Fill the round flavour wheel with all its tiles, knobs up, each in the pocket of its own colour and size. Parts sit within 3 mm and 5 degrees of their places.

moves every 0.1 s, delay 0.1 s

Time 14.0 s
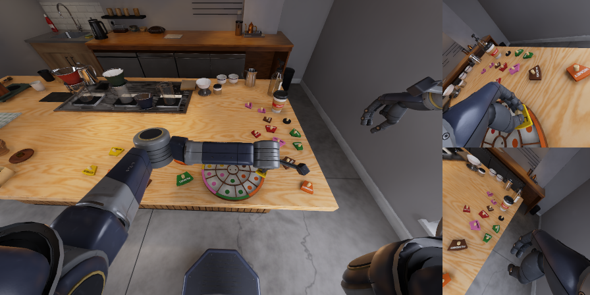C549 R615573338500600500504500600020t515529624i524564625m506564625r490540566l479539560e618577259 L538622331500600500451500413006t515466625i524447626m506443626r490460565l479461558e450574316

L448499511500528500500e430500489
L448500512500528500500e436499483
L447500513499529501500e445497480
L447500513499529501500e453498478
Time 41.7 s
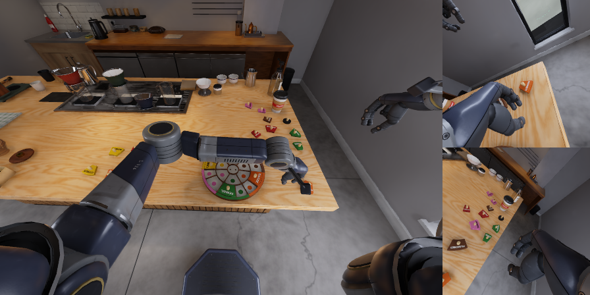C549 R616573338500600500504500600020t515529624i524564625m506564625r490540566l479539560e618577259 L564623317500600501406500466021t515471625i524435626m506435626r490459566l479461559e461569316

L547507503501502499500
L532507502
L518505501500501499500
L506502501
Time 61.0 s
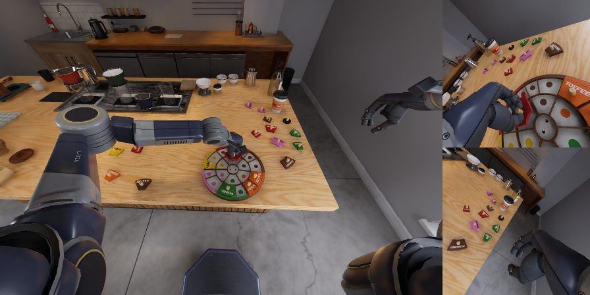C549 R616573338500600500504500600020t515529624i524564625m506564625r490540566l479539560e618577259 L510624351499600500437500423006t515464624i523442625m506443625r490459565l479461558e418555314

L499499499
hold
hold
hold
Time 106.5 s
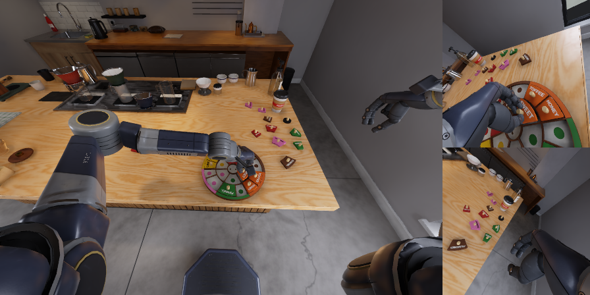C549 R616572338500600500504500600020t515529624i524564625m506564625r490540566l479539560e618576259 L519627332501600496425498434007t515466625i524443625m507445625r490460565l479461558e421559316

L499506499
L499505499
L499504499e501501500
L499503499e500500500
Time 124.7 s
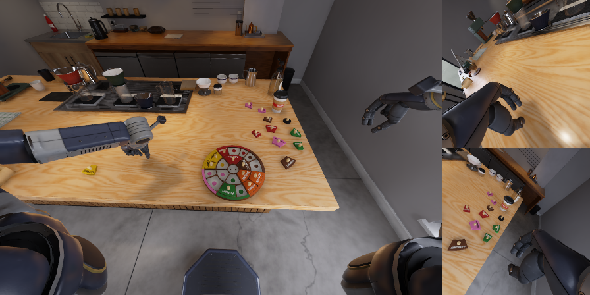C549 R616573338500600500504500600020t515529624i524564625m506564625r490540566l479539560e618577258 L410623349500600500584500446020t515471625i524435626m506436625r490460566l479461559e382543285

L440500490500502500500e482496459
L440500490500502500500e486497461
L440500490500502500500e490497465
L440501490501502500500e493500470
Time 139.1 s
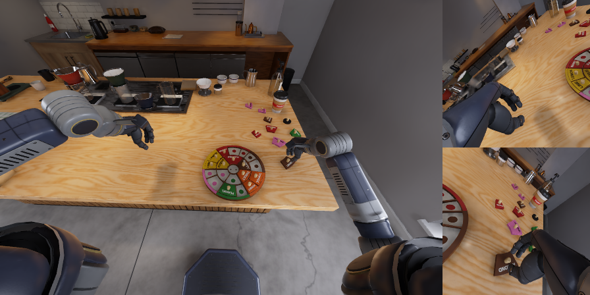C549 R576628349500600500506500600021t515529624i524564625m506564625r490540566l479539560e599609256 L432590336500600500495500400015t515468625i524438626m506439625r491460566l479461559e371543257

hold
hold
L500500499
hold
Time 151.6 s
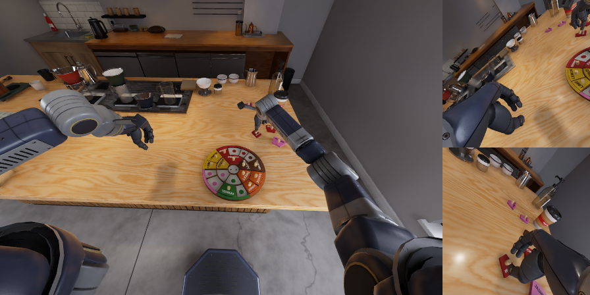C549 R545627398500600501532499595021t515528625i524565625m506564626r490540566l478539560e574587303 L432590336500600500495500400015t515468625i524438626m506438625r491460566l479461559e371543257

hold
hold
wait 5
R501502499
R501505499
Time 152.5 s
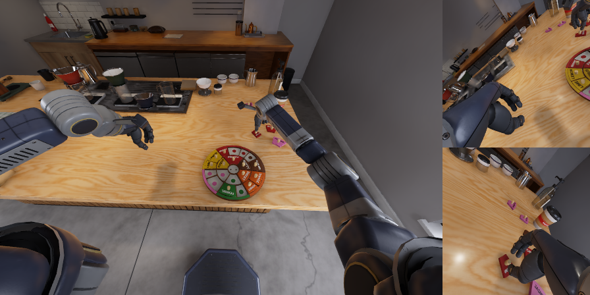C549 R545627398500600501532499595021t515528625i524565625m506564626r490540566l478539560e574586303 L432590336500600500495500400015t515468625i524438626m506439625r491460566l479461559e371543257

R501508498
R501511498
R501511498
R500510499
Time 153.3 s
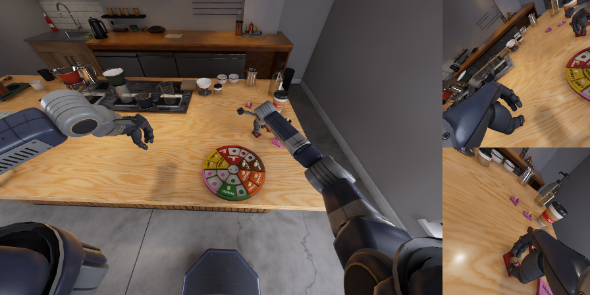C549 R545634398500600501532499595021t515528625i524565625m506564626r490540566l478539560e573589302 L432590336500600500495500400015t515468625i524438626m506439625r491460566l479461559e371543257

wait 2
Rt500505500i500496500m500495500
Rt500506500i500495500m500494500
Ri500495500
Rt500505500i500495500m500494500
Rt500505500i500495500m500494500
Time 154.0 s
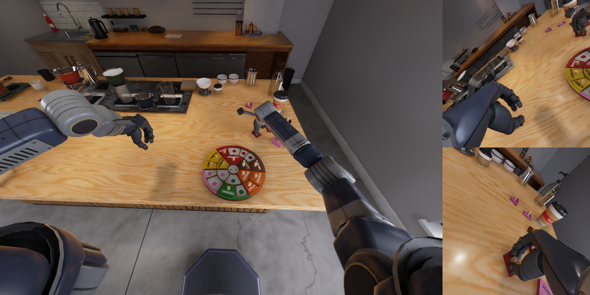C549 R545634398500600501532499595012t515533625i524560625m506559626r490540566l478539560e573590302 L432590336500600500495500400015t515468625i524438626m506439625r491460566l479461559e371543257

Rt500505500i500495500m500494500
Rt500502499i500499499m500498499
Rr500500499l500500499
hold
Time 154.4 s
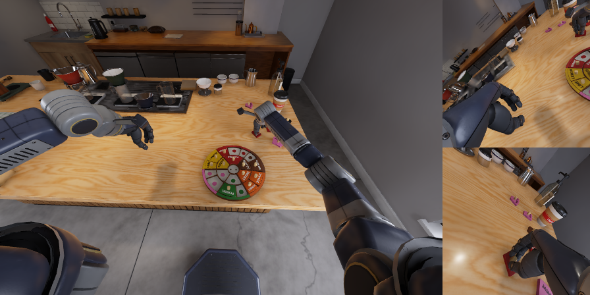C549 R545634398500600501532499595006t515535625i524557626m506555626r490540566l478539560e573589302 L432590336500600500495500400015t515468625i524438626m506439625r491460566l479461559e371543257

R501497499
R501493499
R500486499
R500481499
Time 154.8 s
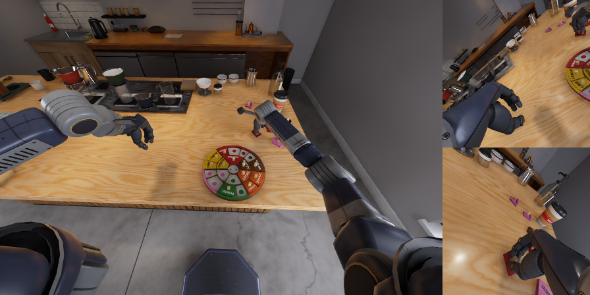C549 R545633398500600501532499595006t515535624i524557625m506556626r490540565l478539559e574589302 L432590336500600500495500400015t515468625i524438626m506439625r491460566l479461559e371543257

R501479499
R501480499
R501485498499500500500
R501490499e500491504
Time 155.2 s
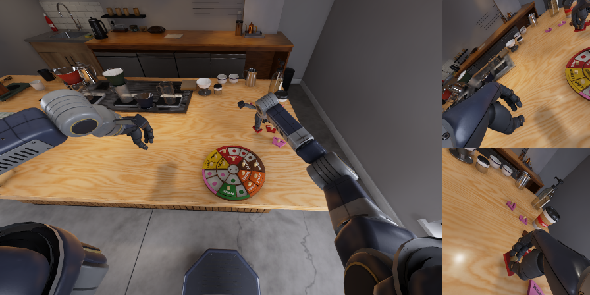C549 R545625398500600501532499595006t515535624i524557625m506556626r490540565l478539559e574586303 L432590336500600500495500400015t515468625i524438626m506439625r491460566l479461559e371543257

R500495499
hold
hold
hold
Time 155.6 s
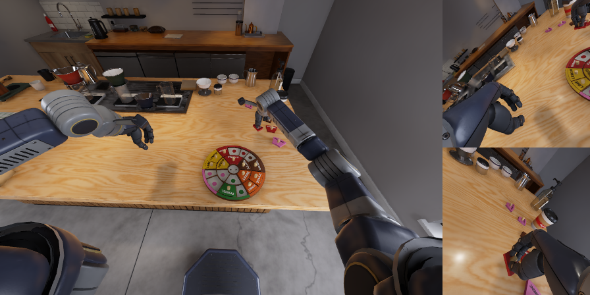C549 R545622398500600500532500595006t515535624i524557625m506556626r490540565l478539559e575584304 L432590336500600500495500400015t515468625i524438626m506439625r491460566l479461559e371543257

R500498497500495500500
R499497495501489500500
R497498491501480500500
R495499487500471500500
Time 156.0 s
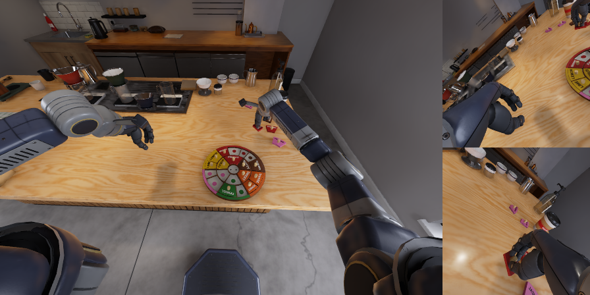C549 R544622397500600500520499598006t515535624i524557625m506556626r490540565l478539559e576585303 L432590336500600500495500400015t515468625i524438626m506438625r491460566l479461559e371543257

R492499482500467500500
R489499478500466501500e515507488
R486500474500466501500e513506489
R485500470500466500500e510506490
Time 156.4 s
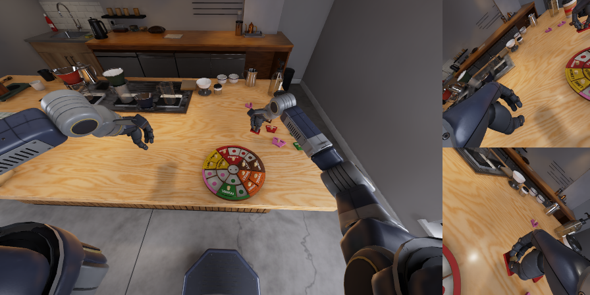C549 R540622389500600501470499595006t515535624i524557625m506556626r490540565l478539559e583589297 L432590336500600500495500400015t515468625i524438626m506439625r491460566l479461559e371543257

R484500468500466500500
R483499468499466500500
R483499468499466500500
R484500469500466500500
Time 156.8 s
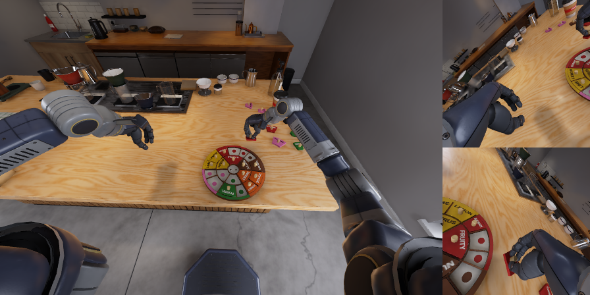C549 R532622376500600500426500568006t515535624i524557625m506556626r490540565l478539559e587592293 L432590336500600500495500400015t515468625i524438626m506439625r491460566l479461559e371543257

R486501472500466500500
R488502476499466500500
R490504481499467500500e491491512
R493505486500470500500e490489513
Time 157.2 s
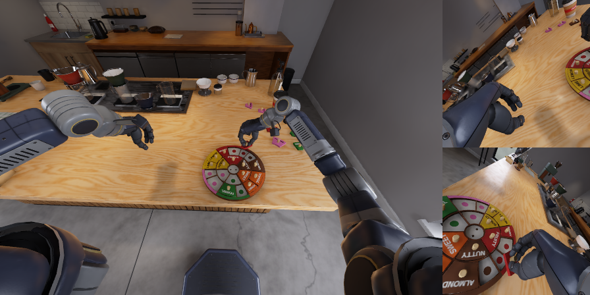C549 R526623364500600500402500522006t515535624i524557625m506556626r490540565l478539559e585592295 L432590336500600500495500400015t515468625i524438626m506439625r491460566l479461559e371543257

R496505490500478500500 L500499499
R498503494500487500500
hold
hold
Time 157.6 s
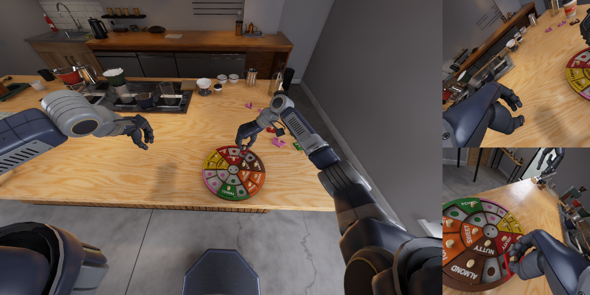C549 R524625361500600500400500493006t515535624i524557625m506556626r490540565l478539559e582589298 L432591336500600500495500400015t515468625i524438626m506439625r491460566l479461559e371543257

hold
hold
R501500499500500500500
hold
R500499498
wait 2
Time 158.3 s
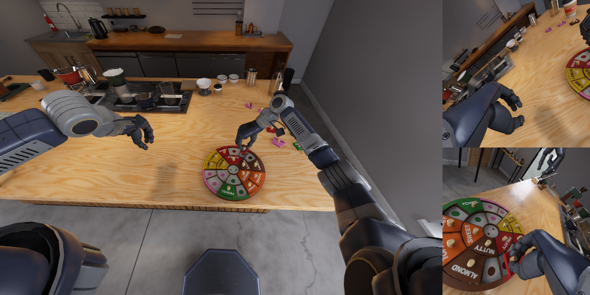C549 R524625361500600500400500493006t515535624i524557625m506556626r490540565l478539559e581589298 L432591336500600500495500400015t515468625i524438626m506438625r491460566l479461559e371543257

hold
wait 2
R501501499501500500500
R501503499502499500500
R501506498503499500500
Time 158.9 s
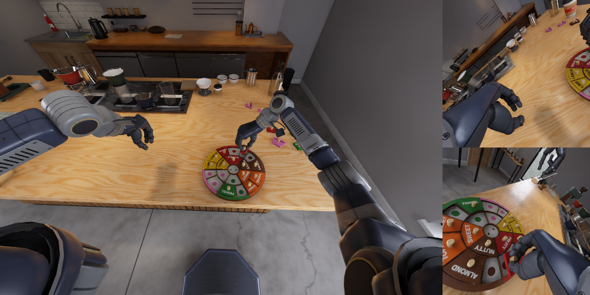C549 R524625361500600501400500493006t515535624i524557625m506556626r490540565l478539559e582590298 L432591336500600500495500400015t515468625i524438626m506439625r491460566l479461559e371543257

R500508498
R500509498
R500509499
R500508499
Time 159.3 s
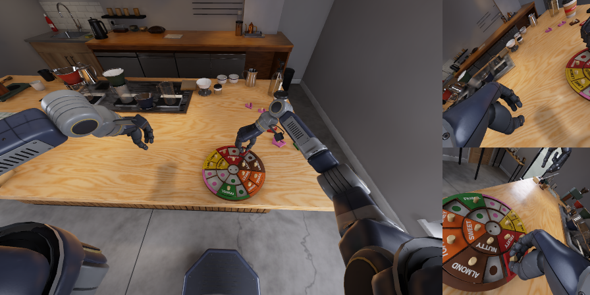C549 R524629361500600503400500493006t515535624i524557625m506556626r490540565l478539559e582592297 L432590336500600500495500400015t515468625i524438626m506439625r491460566l479461559e371543257

R501506499
R501505499
R501504498
R501503498
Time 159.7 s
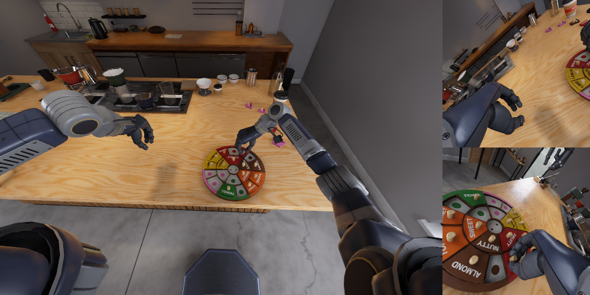C549 R524632361500600503400500492006t515536624i524558625m506555625r490540565l478539559e581593296 L432590336500600500495500400015t515468625i524438626m506439625r491460566l479461559e371543257

R501502499
hold
hold
hold
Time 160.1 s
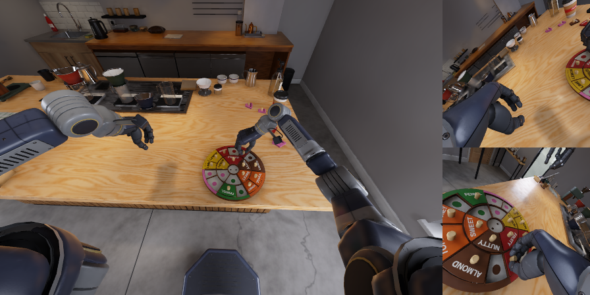C549 R524633361500600503400500492006t515536624i524558625m506555625r490540565l478539559e581593296 L432591336500600500495500400015t515468625i524438626m506438625r491460566l479461559e371543257

Rt500501500m500499500
Rt501500500i500500501m500499500
Rt500498500i500502500m500502500
Rt500497500i500503500m500503500
Rt500497500i500504500m500504500
Rt500497500i500502500
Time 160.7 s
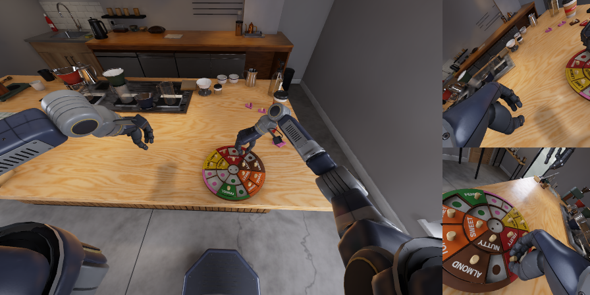C549 R524633361500600503400500492009t515534624i524559625m506557626r490540565l478539559e581593296 L432591336500600500495500400015t515468625i524438626m506439625r491460566l479461559e371543257

hold
Rt500499500
hold
Rt500501500
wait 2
R501496499t500497500i500503500m500505500
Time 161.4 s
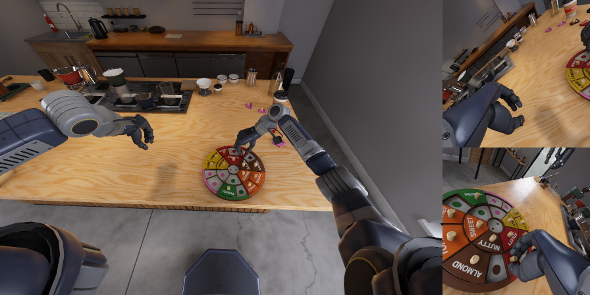C549 R524633361500600503400500492014t515532624i524561625m506559626r490540565l478539559e581593296 L432590336500600500495500400015t515468625i524438626m506438625r491460566l479461559e371543257

R500491499r500500501l500500501
R500484499i500503500
R501479499l501500501
R503481501501505500500
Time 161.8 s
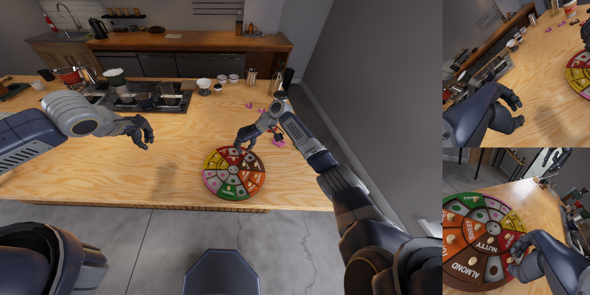C549 R524628361500600503400500492020t515529624i524564625m506564626r490540566l478539560e581592297 L432590336500600500495500400015t515468625i524438626m506439625r491460566l479461559e371543257

R505488503500511500500e508496498
R509494507499519500500
R515498513500526500500
R521500520500529500500
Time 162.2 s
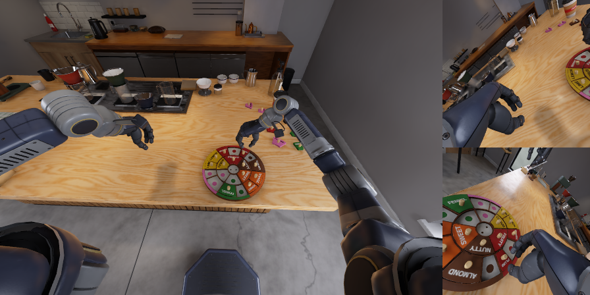C549 R527623364501600503401500515021t515529624i524565625m506564626r490540566l479539560e585591296 L432590336500600500495500400015t515468625i524438626m506439625r491460566l479461559e371543257

R526500525500530500500
R530499530500530501500
R533499534500529501500e504493502
R537499536500529500500e503488506
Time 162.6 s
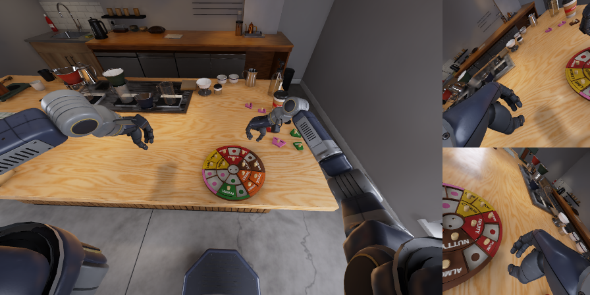C549 R539623376501600501418500557021t515529624i524565625m506564626r490540566l479539560e587592293 L432590336500600500495500400015t515468625i524438626m506439625r491460566l479461559e371543257

R538500537500529500500e500487508
R536499536500530500500
R535499534500530500500
R531501531501529500500
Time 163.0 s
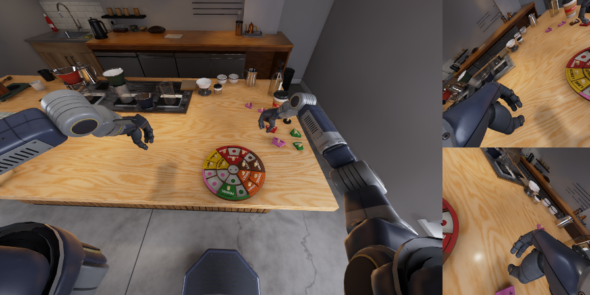C549 R555623393501600500452501588021t515529624i524565625m506564626r490540566l479539560e588586296 L432590336500600500495500400015t515468625i524438626m506438625r491460566l479461559e371543257

R527503527501529500500
R521505522501530500500
R516508516501528500500
R510506509501520499500
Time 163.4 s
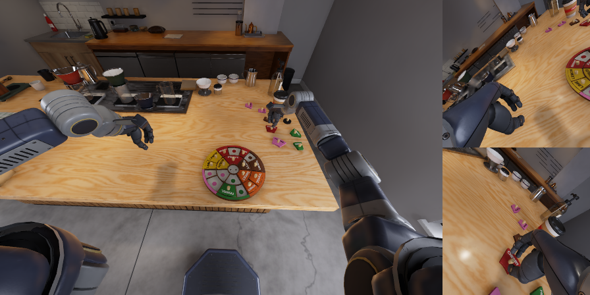C549 R567626404500600500495500600021t515529624i524565625m506564626r490540566l479539560e584582301 L432590336500600500495500400015t515468625i524438626m506439625r491460566l479461559e371543257

R505504504500512499500
R502501501500506500500
R501500499
hold
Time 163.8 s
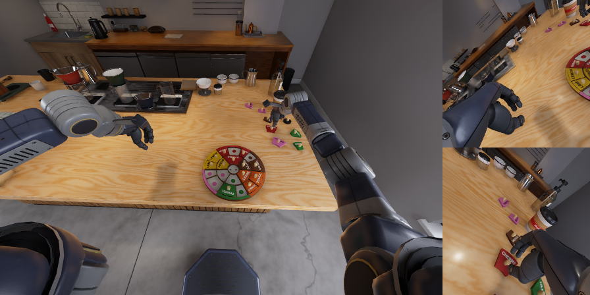C549 R569627406500600500512500599021t515529624i524565625m506564626r490540566l479539560e581581303 L432590336500600500495500400015t515468625i524438626m506439625r491460566l479461559e371543257

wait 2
R500502498
R500505498
R500508498
R500510498
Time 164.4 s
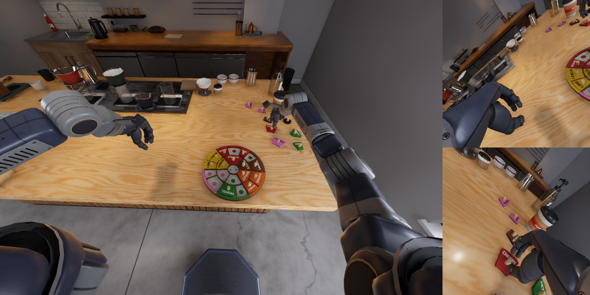C549 R569629406500600500512500599021t515529624i524565625m506564626r490540566l479539560e581581303 L432590336500600500495500400015t515468625i524438626m506439625r491460566l479461559e371543257

R500511498
R500510498
R500507498
R500504499
